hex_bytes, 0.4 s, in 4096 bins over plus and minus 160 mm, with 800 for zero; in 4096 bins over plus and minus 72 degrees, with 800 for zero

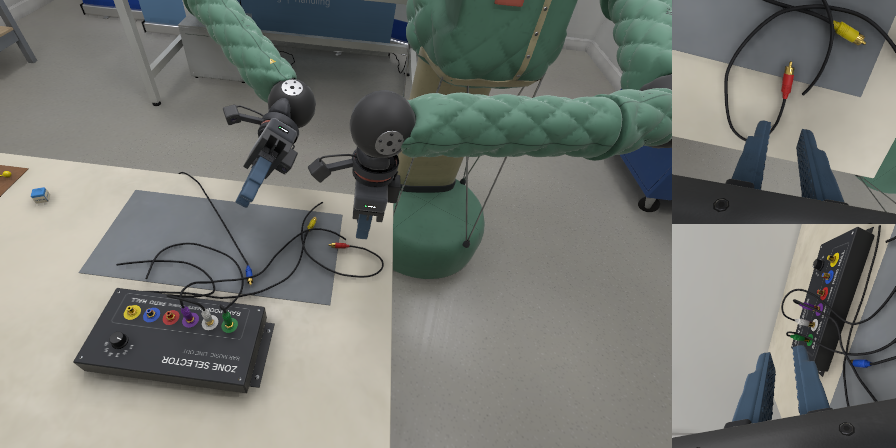R -119 417 414, -28 23 -93, -44 83 34, 18. L 75 490 425, -2 100 0, 9 0 100, 26. Camera 556, 4 75 65, 100 -5 0

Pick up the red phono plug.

9728068249138B0797D58A1E7C186C80380A7E7C49
